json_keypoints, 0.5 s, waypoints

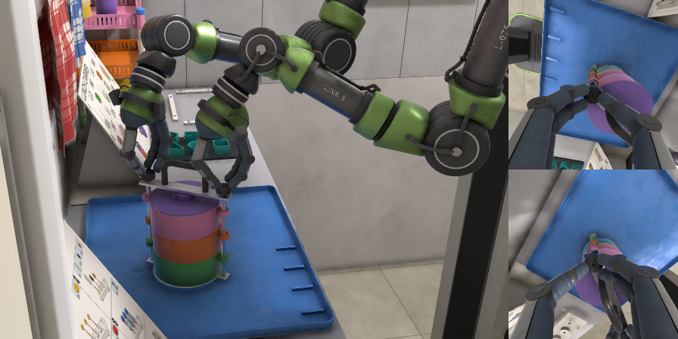R 633 -1 217, -1 0 -100, -72 -69 0, 12, tips 0 -15 145, 12 14 146, -12 14 147. L 505 75 218, -1 0 -100, 99 17 -1, 12, tips 0 15 145, 12 -14 147, -12 -14 146. Base. Camera 660 1103 761, -18 -87 -45, -98 19 2
{"right": {"points": [634.2, -1.0, 337.3, 644.9, 10.1, 217.3, 621.7, -11.9, 217.4], "thumb": [0.0, -15.2, 145.4], "index": [11.5, 13.8, 146.3], "middle": [-11.5, 13.9, 146.9]}, "left": {"points": [506.3, 74.7, 338.1, 520.4, 78.0, 217.9, 488.7, 72.6, 218.3], "thumb": [0.0, 15.4, 145.0], "index": [11.5, -14.1, 146.5], "middle": [-11.5, -13.7, 146.4]}, "base": [0.0, 0.0, 0.000]}

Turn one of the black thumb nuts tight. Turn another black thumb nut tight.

{"right": {"points": [633.5, -1.7, 336.7, 630.4, 15.0, 216.8, 637.8, -16.5, 216.7], "thumb": [0.0, -15.4, 145.4], "index": [11.5, 14.0, 146.3], "middle": [-11.5, 14.6, 146.6]}, "left": {"points": [504.8, 74.8, 336.3, 510.2, 91.0, 216.4, 498.7, 60.4, 216.2], "thumb": [0.0, 15.2, 145.4], "index": [11.5, -14.9, 146.5], "middle": [-11.5, -13.7, 146.8]}, "base": [0.1, -0.2, 0.000]}
